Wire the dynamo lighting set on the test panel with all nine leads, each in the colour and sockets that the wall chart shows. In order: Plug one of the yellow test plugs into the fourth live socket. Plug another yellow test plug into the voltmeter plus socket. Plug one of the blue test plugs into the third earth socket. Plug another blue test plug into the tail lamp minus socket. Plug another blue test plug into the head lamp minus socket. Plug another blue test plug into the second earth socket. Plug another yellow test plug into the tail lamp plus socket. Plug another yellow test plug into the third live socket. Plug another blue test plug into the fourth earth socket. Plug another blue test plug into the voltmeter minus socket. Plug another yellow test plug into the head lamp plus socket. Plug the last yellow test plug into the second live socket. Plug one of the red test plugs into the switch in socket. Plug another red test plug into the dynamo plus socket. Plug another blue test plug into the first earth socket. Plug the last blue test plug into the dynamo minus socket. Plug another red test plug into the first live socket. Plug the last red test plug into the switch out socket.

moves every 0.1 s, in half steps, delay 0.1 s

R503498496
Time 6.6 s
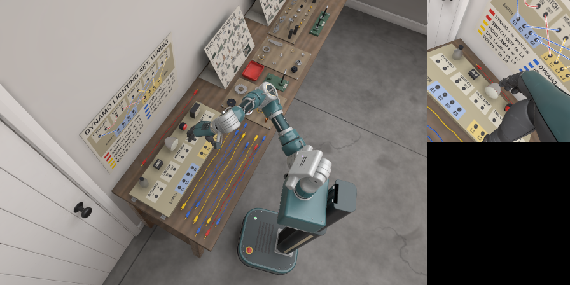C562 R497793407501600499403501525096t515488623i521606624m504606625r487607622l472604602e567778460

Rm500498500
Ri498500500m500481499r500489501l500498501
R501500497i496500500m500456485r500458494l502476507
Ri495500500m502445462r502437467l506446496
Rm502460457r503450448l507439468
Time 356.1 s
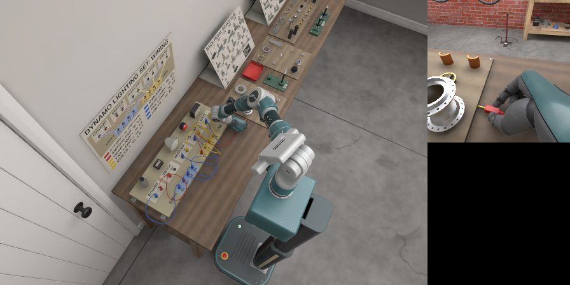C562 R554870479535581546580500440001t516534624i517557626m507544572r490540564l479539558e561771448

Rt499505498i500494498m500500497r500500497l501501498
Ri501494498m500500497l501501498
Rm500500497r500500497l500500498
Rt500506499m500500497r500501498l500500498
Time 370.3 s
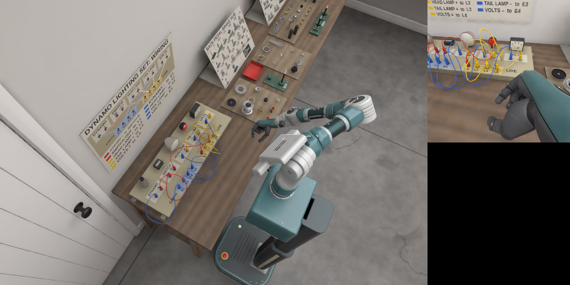C562 R565835437463580453421500562013t515527624i515567625m506543574r490540566l478539560e651740416

hold
hold
hold
hold
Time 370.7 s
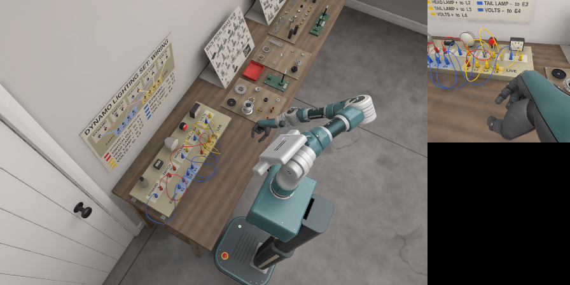C562 R565835437463580453421500562013t515527624i515567625m506543574r490540566l478539560e651740416

done
